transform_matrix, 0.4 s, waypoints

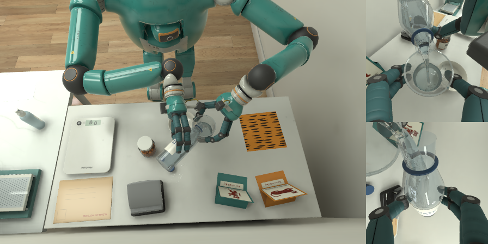R 630 54 988, 97 7 -25, 23 24 94, 47, tips 0 -35 145, 12 28 147, -12 31 147. L 552 134 926, 35 -64 -68, -88 -47 0, 65, tips 0 44 145, 12 -38 147, -12 -38 146. Camera 807 66 1572, -40 0 -92, 4 100 -2
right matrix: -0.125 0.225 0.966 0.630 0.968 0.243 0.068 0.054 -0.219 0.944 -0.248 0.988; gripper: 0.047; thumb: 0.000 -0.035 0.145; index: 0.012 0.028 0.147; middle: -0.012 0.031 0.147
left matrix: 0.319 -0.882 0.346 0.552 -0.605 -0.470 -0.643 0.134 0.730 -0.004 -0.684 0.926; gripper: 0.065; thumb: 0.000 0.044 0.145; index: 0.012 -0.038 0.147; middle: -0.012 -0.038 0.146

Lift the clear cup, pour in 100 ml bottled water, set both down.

right matrix: -0.145 0.361 0.921 0.630 0.987 0.112 0.112 0.053 -0.063 0.926 -0.372 0.976; gripper: 0.033; thumb: 0.000 -0.025 0.143; index: 0.012 0.022 0.146; middle: -0.012 0.025 0.146
left matrix: 0.319 -0.883 0.346 0.552 -0.605 -0.470 -0.643 0.134 0.730 -0.004 -0.683 0.927; gripper: 0.050; thumb: 0.000 0.034 0.144; index: 0.012 -0.031 0.146; middle: -0.012 -0.031 0.146
